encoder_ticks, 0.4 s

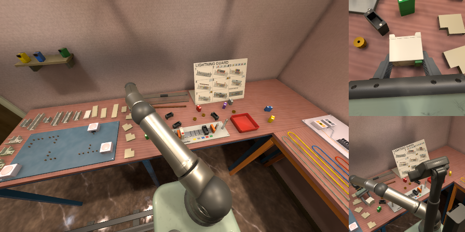R joints -35 70 -30 46 27 115 -3, 539 243 22, -68 -19 -71, -26 96 0, 55. Torso joints 472. Base. Head -12 49. Camera 9 134 631, 65 -13 -75, -20 -98 0
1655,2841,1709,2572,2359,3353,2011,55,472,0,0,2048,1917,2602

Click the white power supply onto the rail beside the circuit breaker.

1653,2778,1721,2626,2354,3321,1954,45,473,0,0,2048,1917,2602
